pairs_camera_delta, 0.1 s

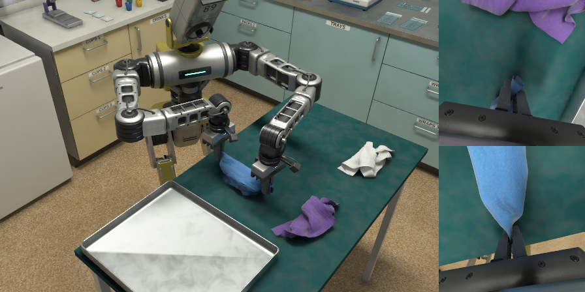R -2 34 1501, -1 78 62, -70 44 -57, 5. L 150 137 1372, -1 79 61, -72 42 -55, 6. Base. Camera 1003, 1 -79 -62

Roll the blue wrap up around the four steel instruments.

R: position x=-1 y=-10 z=-8 | L: position x=+1 y=-11 z=-6 grip=-2 | base forward=+0 left=+0 turn_left=+0.0
